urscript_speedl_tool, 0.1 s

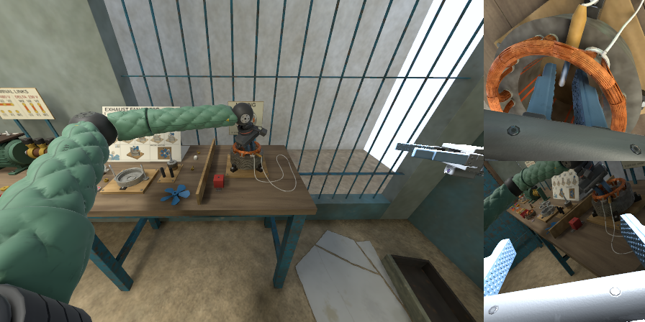R 421 190 354, -87 7 49, 49 29 82, 110. L 48 388 697, 21 95 23, -66 31 -68, 19. Camera 492, 0 54 84, 100 -1 0

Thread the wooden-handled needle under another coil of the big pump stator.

speedl(in_tool([0.000, 0.000, 0.000, 0.00, 0.00, 0.00]), a=5) # right
rq_move(0) # right
speedl(in_tool([0.000, 0.000, 0.000, 0.00, 0.00, 0.00]), a=5) # left
rq_move(255) # left
